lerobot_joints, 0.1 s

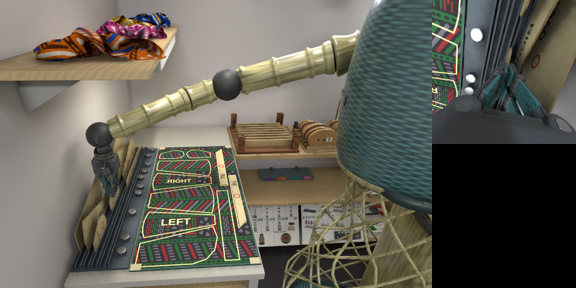R joints 72 2 89 42 -102 -76 114, 937 79 866, 0 -1 -100, 95 30 0, 2. Torso joints 834. Base. Camera 374 756 1490, 21 -86 -47, -97 -24 1
{"j1.pos": 72.1, "j2.pos": 1.7, "j3.pos": 89.4, "j4.pos": 41.9, "j5.pos": -101.8, "j6.pos": -76.1, "j7.pos": 114.1, "grip.pos": 2, "t1.pos": 833.9, "forward.pos": 0.0, "left.pos": 0.0, "turn_left.pos": 0.0}

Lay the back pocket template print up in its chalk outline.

{"j1.pos": 72.5, "j2.pos": 2.3, "j3.pos": 89.9, "j4.pos": 43.2, "j5.pos": -101.9, "j6.pos": -77.0, "j7.pos": 114.8, "grip.pos": 0, "t1.pos": 833.6, "forward.pos": 0.0, "left.pos": 0.0, "turn_left.pos": 0.0}
